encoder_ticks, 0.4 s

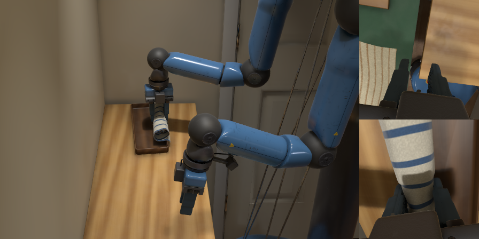R joints 23 1 100 0 -101 -107, 413 -359 52, 0 0 -100, 99 -11 0, 38. L joints 2 2 115 3 -107 -14, 467 220 142, 17 -4 -99, -23 -97 0, 30. Torso joints 730. Base. Camera 726 1161 978, -21 -83 -52, -97 24 1
2313,2059,3183,2049,903,831,38,2074,2071,3352,2081,830,1884,30,730,0,0,2048

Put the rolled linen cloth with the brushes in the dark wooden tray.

2300,2099,3105,2050,943,844,32,2074,2070,3353,2081,830,1884,30,730,0,0,2048
